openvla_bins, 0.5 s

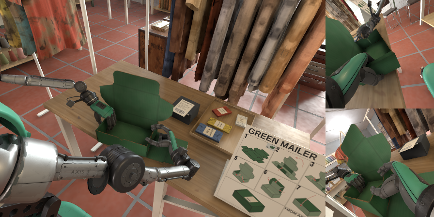R -50 114 828, -94 -15 31, 31 -75 59, 48, tips 24 18 124, 24 84 126, 8 80 125, -10 40 64, -21 39 58. L -270 96 902, -3 85 52, -96 -17 23, 3, tips 14 -37 124, 16 -55 124, 5 -56 124, -13 -56 122, -28 -57 109. Base. Camera 714, 7 -75 -66

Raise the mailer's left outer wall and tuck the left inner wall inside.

128 128 128 128 128 128 155 128 128 128 128 128 128 128 128 128 128 128 129 128 128 128 129 133 131 133 119 141 0 129 128 128 128 128 128 128 128 128 128 128 128 128 128 128 128 128 128
